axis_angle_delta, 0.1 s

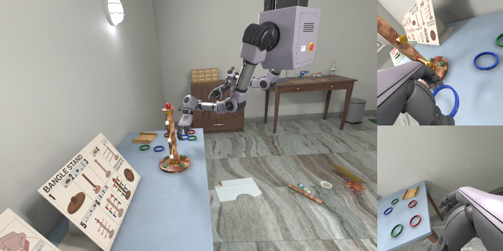R 583 -123 965, -31 73 -61, 95 28 -14, 84, tips 15 -3 124, 25 96 125, 5 97 125, -11 40 66, -27 38 59. L 454 343 846, 0 0 -100, 37 -93 0, 63, tips 15 -7 124, 24 -84 125, 5 -85 125, -12 -43 56, -28 -40 52. Base. Camera -473 1111 1380, 70 -62 -36, -68 -73 -7

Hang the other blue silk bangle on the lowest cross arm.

right position: -0.1 0.0 -1.9; rotation: -0.57 -0.53 0.63 9.6; gripper: 8.4; thumb: 0.0 0.0 0.0; index: 0.0 0.1 0.0; middle: 0.0 0.0 0.0; ring: 0.0 0.0 0.0; little: 0.0 0.0 0.0
left position: 0.5 -1.2 2.7; rotation: 0.00 0.00 -1.00 9.5; gripper: 4.8; thumb: 0.0 -1.2 0.0; index: 0.0 0.6 0.0; middle: 0.0 0.6 -0.1; ring: 0.0 0.0 0.0; little: 0.0 0.0 0.1
base: 0.0 0.0 0.0
